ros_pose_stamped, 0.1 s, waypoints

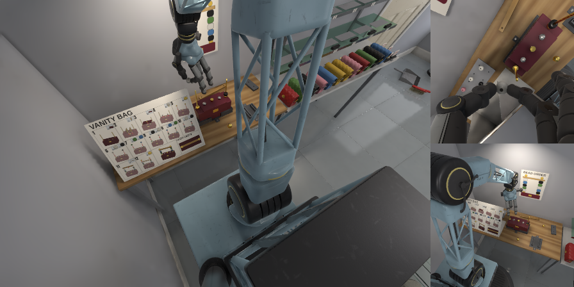R 625 -47 275, 10 5 -99, -83 -54 -11, 16, tips 0 -22 175, 30 95 177, 0 18 177, -30 94 176. Camera -2 170 799, 44 -25 -86, -49 -87 0
pose: {position: {x: 0.6248, y: -0.0470, z: 0.2746}, orientation: {x: -0.877, y: 0.477, z: -0.034, w: 0.045}}
gripper: {position: 0.0163}
thumb: {thumb_x: 0.0000, thumb_y: -0.0221, thumb_z: 0.1753}
index: {index_x: 0.0303, index_y: 0.0945, index_z: 0.1766}
middle: {middle_x: 0.0000, middle_y: 0.0176, middle_z: 0.1772}
ring: {ring_x: -0.0303, ring_y: 0.0944, ring_z: 0.1760}

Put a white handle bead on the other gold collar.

pose: {position: {x: 0.6022, y: -0.0591, z: 0.2644}, orientation: {x: -0.870, y: 0.491, z: -0.023, w: 0.039}}
gripper: {position: 0.0023}
thumb: {thumb_x: 0.0000, thumb_y: -0.0086, thumb_z: 0.1704}
index: {index_x: 0.0303, index_y: 0.0944, index_z: 0.1767}
middle: {middle_x: 0.0000, middle_y: -0.0013, middle_z: 0.1691}
ring: {ring_x: -0.0303, ring_y: 0.0941, ring_z: 0.1759}
